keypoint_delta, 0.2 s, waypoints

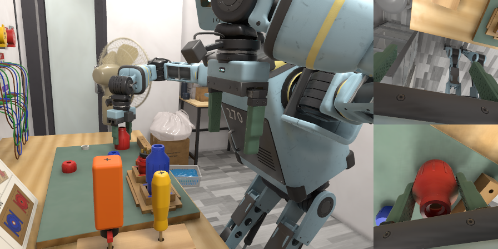R -235 330 993, 0 100 0, 48 0 88, 58. L 80 127 432, 1 100 0, -37 0 93, 110. Base. Camera 383, 1 25 97, 100 -5 0

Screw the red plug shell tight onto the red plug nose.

R502485496505499503494499497
